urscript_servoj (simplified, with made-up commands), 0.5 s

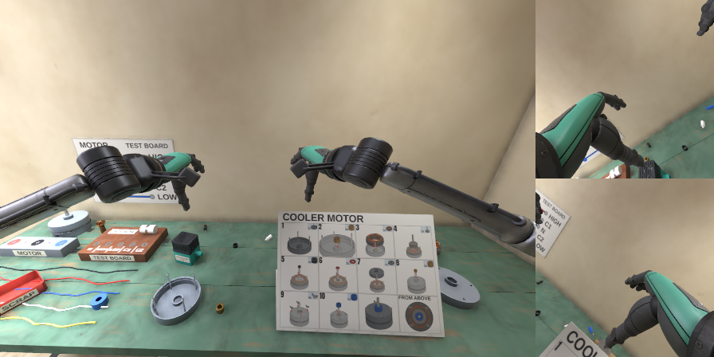R joints 84 54 -62 115 36 -62 55, 602 -143 1178, 57 10 -82, 81 14 57, 96, tips 15 -12 123, 21 106 124, 4 106 125, -13 107 122, -28 104 102. L joints 83 54 -63 116 36 -61 55, 600 139 1166, 55 -10 -83, -82 15 -56, 96, tips 15 10 124, 23 -100 125, 6 -103 125, -10 -40 67, -21 -39 60. Torso joints 273. Base. Camera 137 -9 1366, 92 -9 -37, -9 -100 1
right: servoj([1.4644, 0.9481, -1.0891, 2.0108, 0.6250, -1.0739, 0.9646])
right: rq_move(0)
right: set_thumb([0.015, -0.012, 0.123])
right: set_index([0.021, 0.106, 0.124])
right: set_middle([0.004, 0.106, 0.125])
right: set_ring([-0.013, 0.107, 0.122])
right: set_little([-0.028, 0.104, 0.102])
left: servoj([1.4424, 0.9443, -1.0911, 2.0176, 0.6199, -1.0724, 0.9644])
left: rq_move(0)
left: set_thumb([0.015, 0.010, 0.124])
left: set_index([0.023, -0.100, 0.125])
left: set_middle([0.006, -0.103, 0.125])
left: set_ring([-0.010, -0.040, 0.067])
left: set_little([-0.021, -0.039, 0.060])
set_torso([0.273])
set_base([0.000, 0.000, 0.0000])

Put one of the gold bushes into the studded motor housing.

right: servoj([1.4668, 0.9480, -1.0879, 2.0109, 0.6274, -1.0755, 0.9632])
left: servoj([1.3807, 0.9513, -1.1691, 2.0518, 0.7028, -1.0743, 0.9098])
left: rq_move(125)
left: set_thumb([0.015, -0.017, 0.124])
left: set_index([0.024, -0.075, 0.126])
left: set_middle([0.006, -0.079, 0.125])
left: set_ring([-0.010, -0.040, 0.066])
